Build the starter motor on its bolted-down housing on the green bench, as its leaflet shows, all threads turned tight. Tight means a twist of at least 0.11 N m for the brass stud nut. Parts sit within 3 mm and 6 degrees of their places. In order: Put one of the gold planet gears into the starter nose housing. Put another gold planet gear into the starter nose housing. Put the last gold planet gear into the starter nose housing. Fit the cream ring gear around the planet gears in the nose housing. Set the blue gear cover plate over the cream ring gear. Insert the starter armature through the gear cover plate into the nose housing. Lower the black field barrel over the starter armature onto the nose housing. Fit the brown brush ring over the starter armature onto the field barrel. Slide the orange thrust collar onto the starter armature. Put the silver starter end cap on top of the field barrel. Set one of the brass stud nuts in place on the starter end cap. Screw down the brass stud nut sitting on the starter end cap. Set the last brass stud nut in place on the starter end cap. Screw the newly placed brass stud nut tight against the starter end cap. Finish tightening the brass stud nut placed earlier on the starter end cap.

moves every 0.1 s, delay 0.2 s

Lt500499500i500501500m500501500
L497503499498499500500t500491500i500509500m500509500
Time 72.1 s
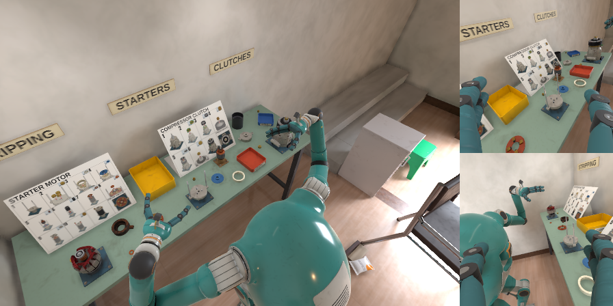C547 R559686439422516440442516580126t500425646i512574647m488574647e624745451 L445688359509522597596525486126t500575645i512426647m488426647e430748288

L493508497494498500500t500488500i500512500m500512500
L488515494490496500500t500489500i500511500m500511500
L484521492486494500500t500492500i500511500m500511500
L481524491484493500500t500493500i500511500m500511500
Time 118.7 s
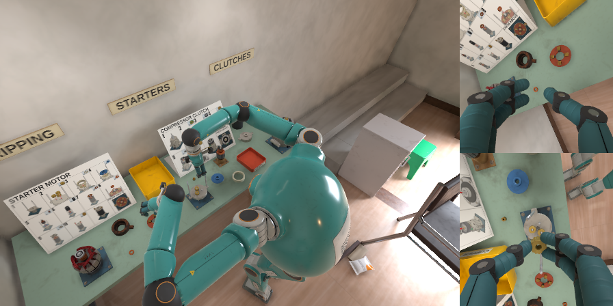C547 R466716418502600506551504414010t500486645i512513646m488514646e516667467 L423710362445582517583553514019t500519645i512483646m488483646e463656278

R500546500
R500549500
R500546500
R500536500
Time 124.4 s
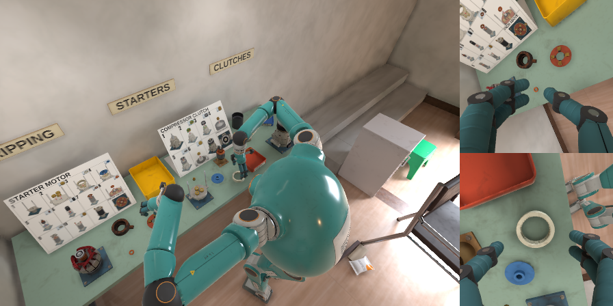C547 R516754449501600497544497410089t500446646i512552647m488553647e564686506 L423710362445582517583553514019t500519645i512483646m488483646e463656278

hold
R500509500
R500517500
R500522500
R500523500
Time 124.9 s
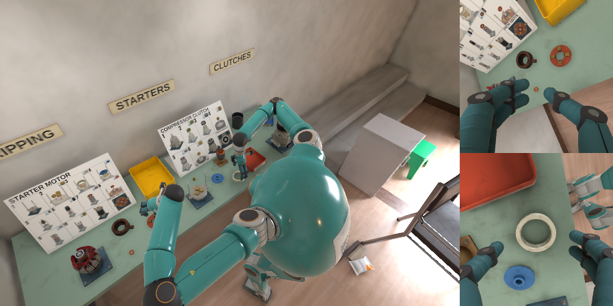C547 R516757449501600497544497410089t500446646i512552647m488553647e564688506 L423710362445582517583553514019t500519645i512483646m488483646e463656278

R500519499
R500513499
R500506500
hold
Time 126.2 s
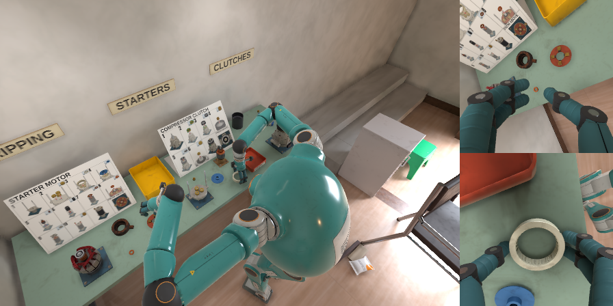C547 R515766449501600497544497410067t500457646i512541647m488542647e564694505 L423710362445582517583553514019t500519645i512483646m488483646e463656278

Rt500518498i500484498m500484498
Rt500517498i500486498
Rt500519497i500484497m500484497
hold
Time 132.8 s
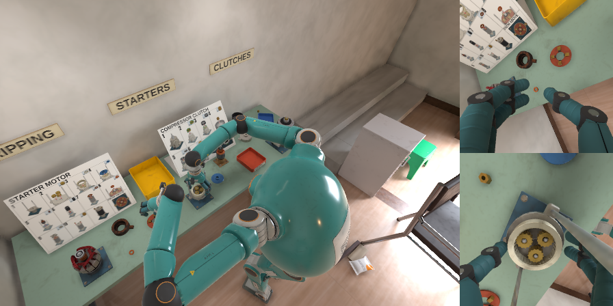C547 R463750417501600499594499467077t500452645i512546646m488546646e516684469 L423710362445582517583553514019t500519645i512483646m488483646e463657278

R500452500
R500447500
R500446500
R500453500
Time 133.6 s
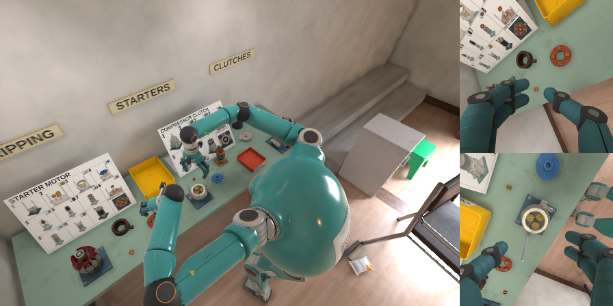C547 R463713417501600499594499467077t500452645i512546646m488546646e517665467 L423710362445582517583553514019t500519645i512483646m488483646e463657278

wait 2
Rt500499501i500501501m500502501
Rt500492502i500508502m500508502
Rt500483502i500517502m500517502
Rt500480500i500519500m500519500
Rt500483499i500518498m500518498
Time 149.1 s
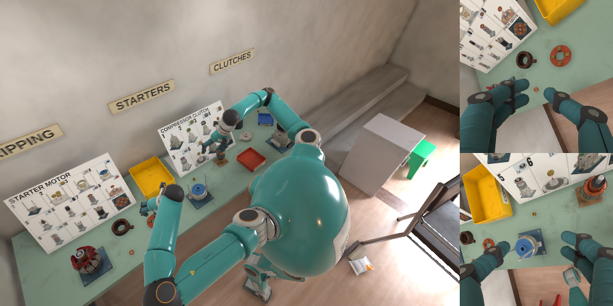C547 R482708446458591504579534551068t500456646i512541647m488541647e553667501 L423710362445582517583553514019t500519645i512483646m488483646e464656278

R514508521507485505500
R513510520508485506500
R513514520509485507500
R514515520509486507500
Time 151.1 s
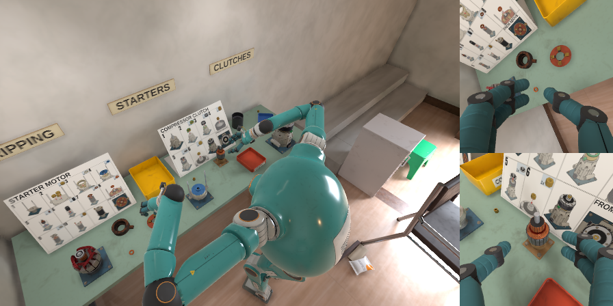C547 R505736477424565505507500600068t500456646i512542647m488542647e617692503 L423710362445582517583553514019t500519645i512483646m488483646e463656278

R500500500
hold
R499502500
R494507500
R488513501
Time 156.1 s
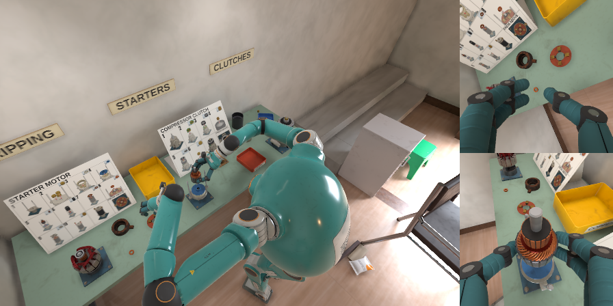C547 R464729417430563468457499590044t500469645i512531647m488530646e548712492 L423710362445582517584553514019t500519645i512483646m488483646e463656278

R501502501
hold
hold
R501499500
hold
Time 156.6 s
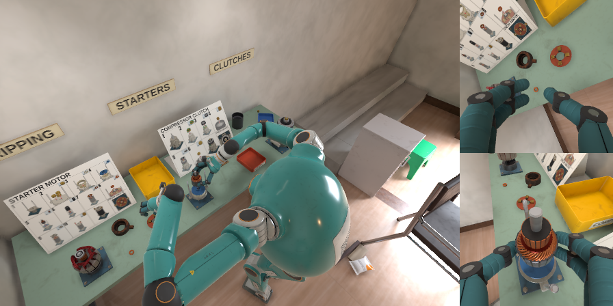C547 R464731417430564467457499590044t500469645i512531647m488530646e549713492 L423710362445582517583553514019t500519645i512483646m488483646e463656278

R501501500501500499500
R501502500
R501503500
R501504500
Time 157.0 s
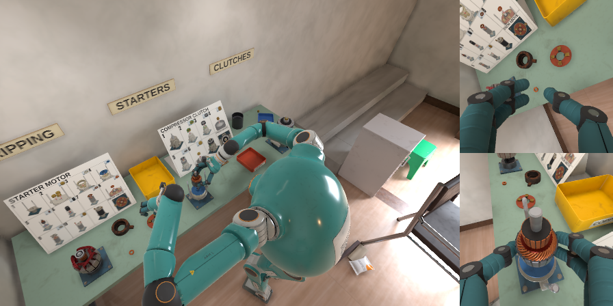C547 R464732417431565468457498590044t500469645i512531647m488530646e549713492 L423710362445582517584553514019t500519645i512483646m488483646e463656278

R501504500
R501504499
R501503499
R501503500
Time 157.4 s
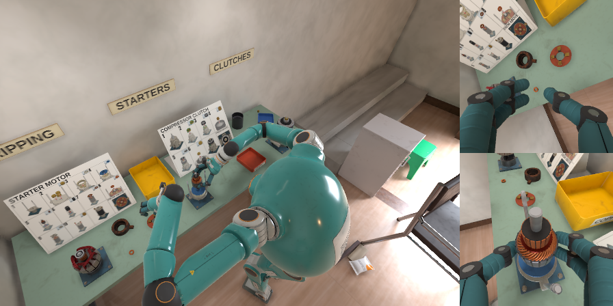C547 R464734417431565468457499590044t500469645i512531647m488530646e550715492 L423710362445582517584553514019t500519645i512483646m488483646e463656278

R501503501
R501504500
R500503500
R500503500
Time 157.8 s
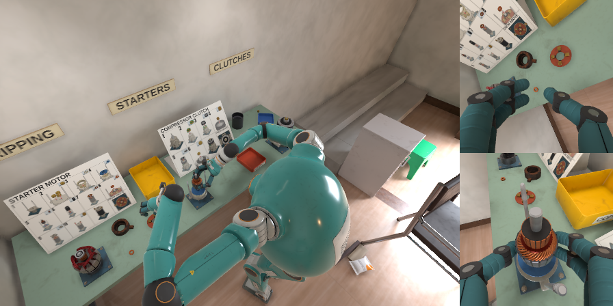C547 R464737417431565468457498590044t500469645i512531647m488530646e551716492 L423710362445582517584553514019t500519645i512483646m488483646e463656278

R501503500
R501504500
R501504500
R501504500
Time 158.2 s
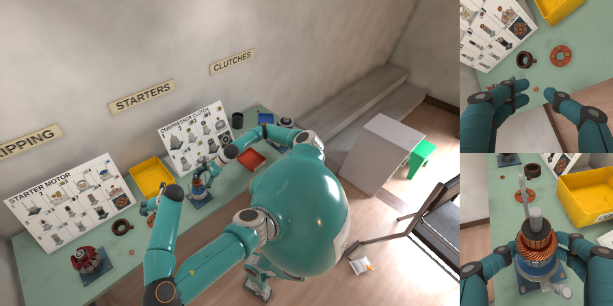C547 R464739417431565468457499590044t500469645i512531647m488530646e551718491 L423710362445582517584553514019t500519645i512483646m488483646e463656278

R501502500
hold
hold
R501498500500500500500
hold
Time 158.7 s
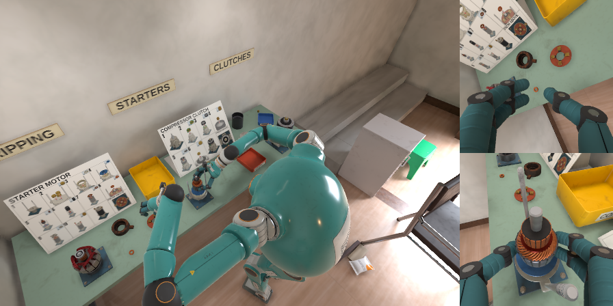C547 R464740417431564468457499590044t500469645i512531647m488530646e552718491 L423710362445582517584553514019t500519645i512483646m488483646e463656278

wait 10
R500500500t500522493i500481495m500482495
R500501500t500508499i500493499m500493499
R500502500t500499500i500501500m500501500
Rt500498500i500502500m500502500
Rt500497500i500503500m500503500
R500502500t500497500i500504500m500504500
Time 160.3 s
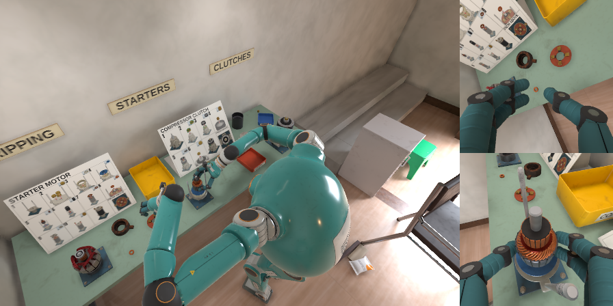C547 R464740417430564467456498590047t500467645i512532647m488531647e552719491 L423710362445582517583553514019t500519645i512483646m488483646e463656278

R500501500500501500500t500497500
Ri500502500
hold
R500495500
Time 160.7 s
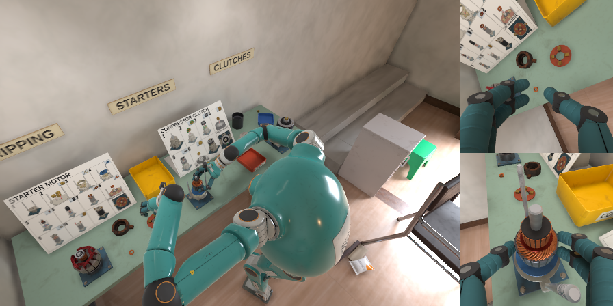C547 R464740417430564468457499590054t500464645i512536647m488535647e552719491 L423710362445582517584553514019t500519645i512483646m488483646e463656278

R500488500
R500479500
R500471500
R500460501
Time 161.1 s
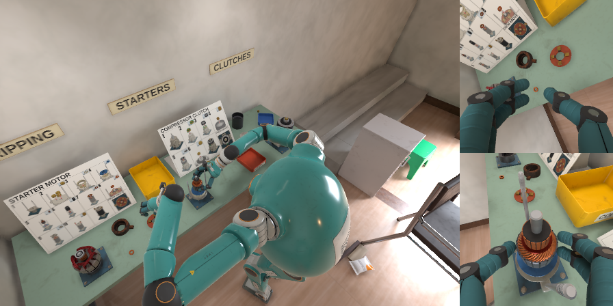C547 R464737417430564468457498590055t500463645i512536647m488535647e550716491 L423710362445582517583553514019t500519645i512483646m488483646e463656278

R502453504500501499500t500497500i500503500m500504500
R509459513500506496500t500488500i500512500m500512500
R517471523501511493500t500480500i500519500m500520500
R522483529501514492500t500483500i500517500m500517500
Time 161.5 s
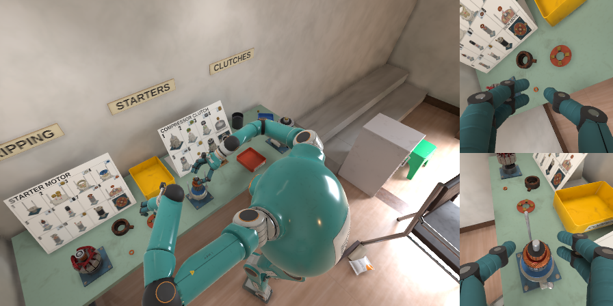C547 R465720418430565470459499591059t500462645i512537647m488537647e546705494 L423710362445582517583553514019t500519645i512483646m488483646e463656278

R524490532501516493500
R524493533502517493500t500496500
R524493532502517493500
R523493533501517495500
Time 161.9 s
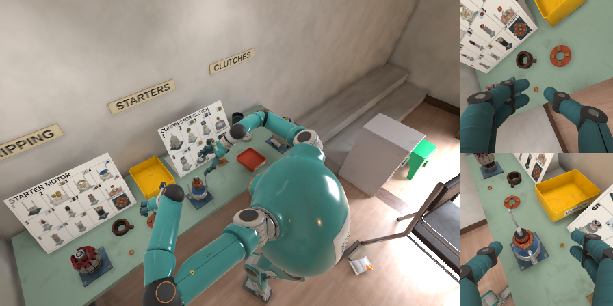C547 R475713431433573486480501598095t500443646i512555647m488556647e551697499 L423710362445582517584553514019t500519645i512483646m488483646e463656278

R523494535501518496500
R523496536501518496500
R522496537501518497500
R521497539501518498500
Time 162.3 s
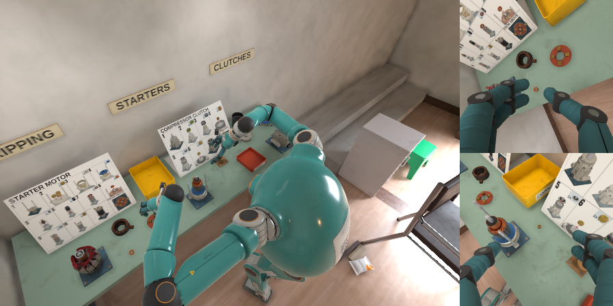C547 R486710447437578504506500600097t500442646i512556647m488556647e560692504 L423710362445582517583553514019t500519645i512483646m488483646e463656278

R521497541500518499500
R520498543499518501500
R519499544499518502500
R518502546499518502500
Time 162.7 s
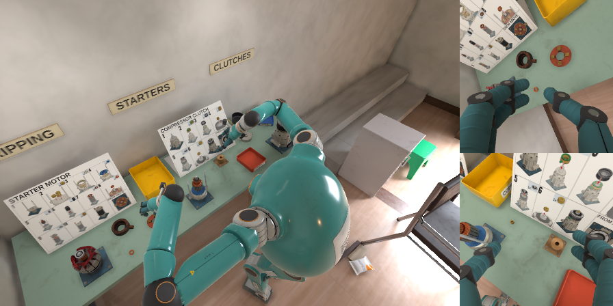C547 R497709467443579522537500593097t500442646i512556647m488556647e575688508 L423710362445582517584553514019t500519645i512483646m488483646e463656278

R517504547499518502500
R516507548499518501500
R515509548500518501500
R513513547502518501500
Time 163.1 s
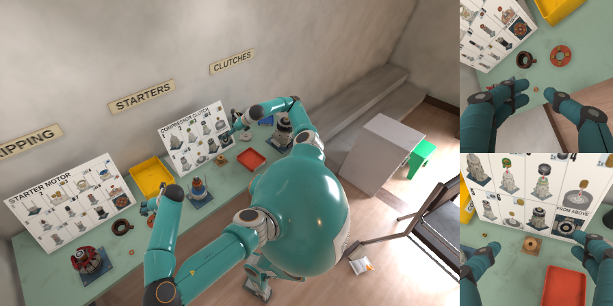C547 R504711485448578534557503582097t500442646i512556647m488556647e592685509 L423710362445582517584553514019t500519645i512483646m488483646e463656278

R512516547503517500500
R510518547503517500500
R509520546504517501500
R508521545504516501500
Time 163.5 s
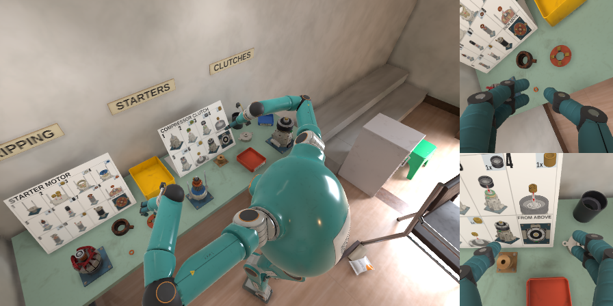C547 R510716506458577548577502564097t500442646i512556647m488556647e601685508 L423710362445582517584553514019t500519645i512483646m488483646e463656278

R508522545505516500500
R508523545506516501500
R507523545507516502500
R507523543507515502500
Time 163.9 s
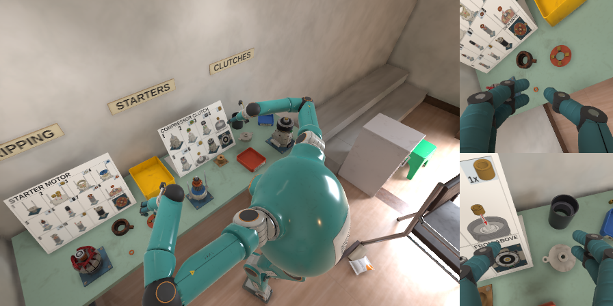C547 R514726527471573562590499543097t500442646i512556647m488556647e603689508 L423710362445582517583553514019t500519645i512483646m488483646e463656278

R507525540507514502500
R505525528505510502500
R502523515503505501500
R501514505
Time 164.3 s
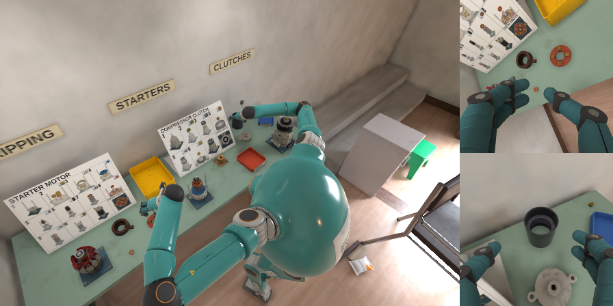C547 R517736545484566573598499522097t500442646i512556647m488556647e601696507 L423710362445582517583553514019t500519645i512483646m488483646e463656278

hold
hold
hold
R498505506
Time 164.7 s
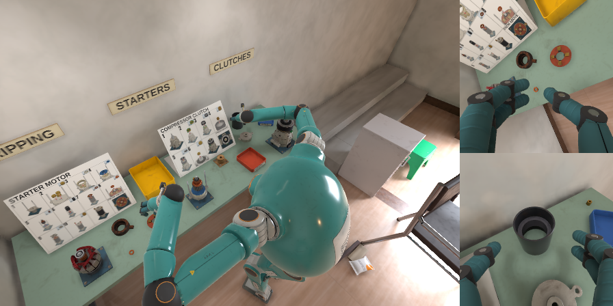C547 R518741548486565575598499520097t500442646i512556647m488556647e600698507 L423710362445582517583553514019t500519645i512483646m488483646e463656278

R497512513
R495519520
R494523524
R495521522
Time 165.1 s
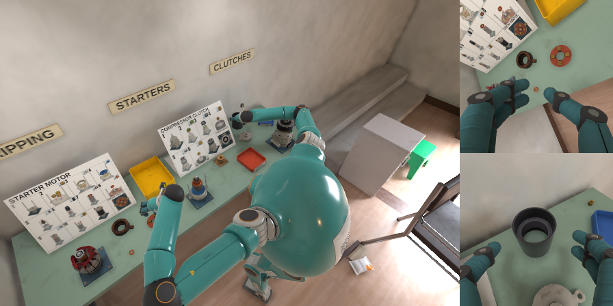C547 R517745552486565575598499519097t500442646i512556647m488556647e599701506 L423710362445582517583553514019t500519645i512483646m488483646e463656278

R496517518
R498512513
R499508509
R500504505
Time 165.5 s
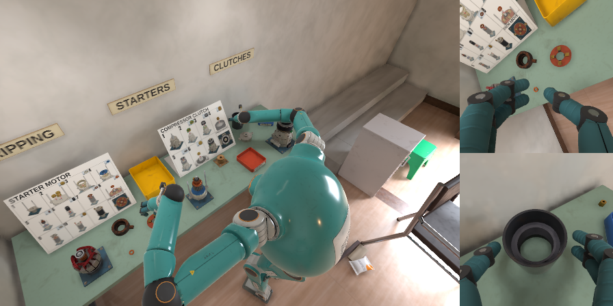C547 R515754561486565575598499520097t500442646i512556647m488556647e596705506 L423710362445582517583553514019t500519645i512483646m488483646e463656278

hold
hold
Rt500505500i500497500m500496500
Rt500513500i500489500m500488500
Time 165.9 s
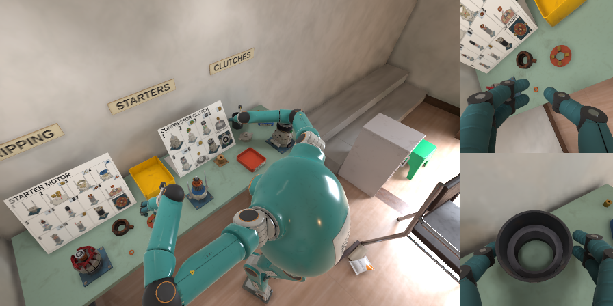C547 R515755563486565575598499520096t500443646i512556647m488556647e596705506 L423710362445582517583553514019t500519645i512483646m488483646e463656278

Ri500489500
Ri500489500m500488500
R500500500t500495500i500500499m500499500
Rt500505500i500495500m500495500
Rt500518499i500488499m500487499
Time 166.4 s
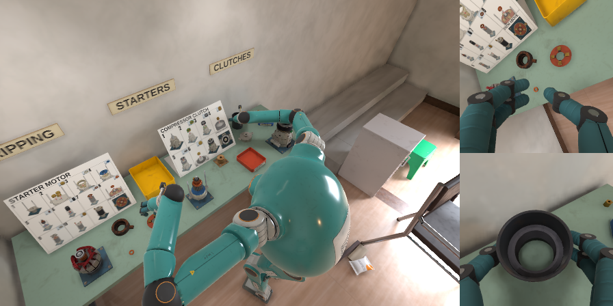C547 R515755562486565575598499520075t500452646i512545647m488544647e595705506 L423710362445582517583553514019t500519645i512483646m488483646e463656278

Rt500530495i500477497m500476496
hold
Rt500530495i500477497m500475496
hold
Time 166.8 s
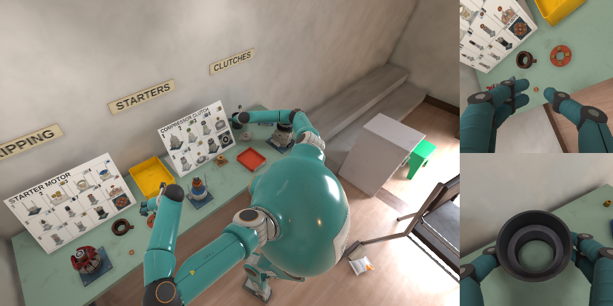C547 R515755563486565575598499520071t500454646i512542647m488543646e595705506 L423710362445582517583553514019t500519645i512483646m488483646e463656278

Rm500475496
hold
R500499500
R500494500
R500486500
R500474500
R500463500
R500452499
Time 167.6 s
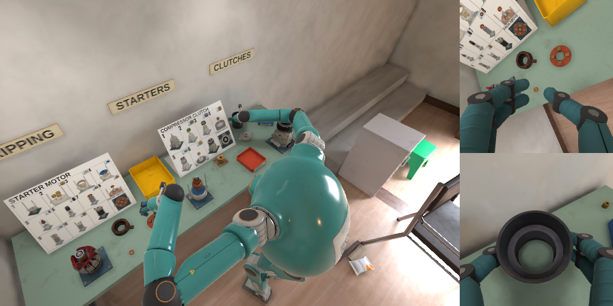C547 R515750563486565574598499520071t500454646i512542647m488543646e596703506 L423710362445582517583553514019t500519645i512483646m488483646e463656278

R499445498
R499445491500498500500
R498450483499495500500
R497457471498491500500
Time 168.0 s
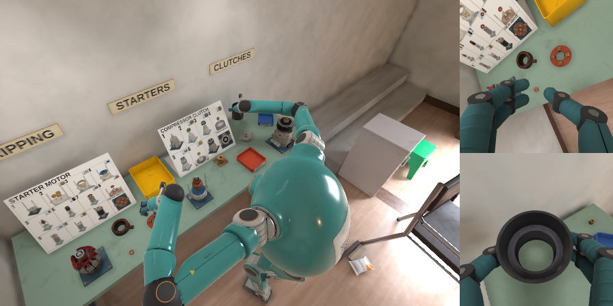C547 R514729561485565574598499521071t500454646i512542647m488543646e597693508 L423710362445582517583553514019t500519645i512483646m488483646e463656278

R495464461498488499500
R495468456499488499500
R494469455499487500500
R494469455499486500500
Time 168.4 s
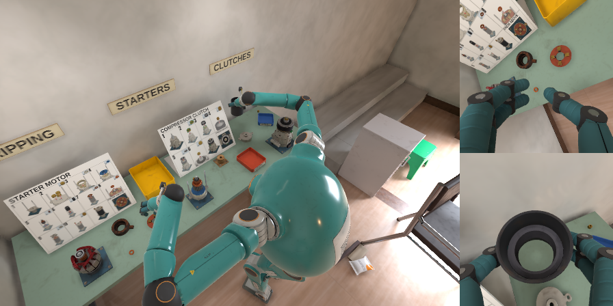C547 R512713546474567570593498536071t500454646i512542647m488543646e601684508 L423710362445582517583553514019t500519645i512483646m488483646e463656278

R495470455499486500500
R494471455499487500500
R493472454500486501500
R491474453500485501500e493489500
